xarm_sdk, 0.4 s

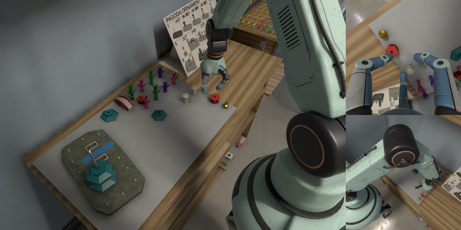R 397 -291 869, 1 1 -100, 85 53 1, 52, tips 0 -34 147, 29 17 146, -29 17 147. Base. Camera 73 374 1516, 40 -52 -75, -79 -61 0
arm.set_servo_cartesian([397.3, -290.5, 869.2, 179.5, -0.2, 121.9])
arm.set_gripper_position(311)
arm.move_thumb(0.0, -34.0, 146.7)
arm.move_index(29.1, 17.2, 146.3)
arm.move_middle(-29.3, 17.1, 146.6)
base.move(0.0, 0.0, 0.0)

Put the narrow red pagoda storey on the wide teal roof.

arm.set_servo_cartesian([380.6, -325.6, 837.0, 179.9, 0.2, 117.8])
arm.set_gripper_position(314)
arm.move_thumb(0.0, -34.6, 146.7)
arm.move_index(28.3, 16.6, 146.2)
arm.move_middle(-29.4, 16.9, 146.5)
base.move(-0.1, 0.0, 0.0)
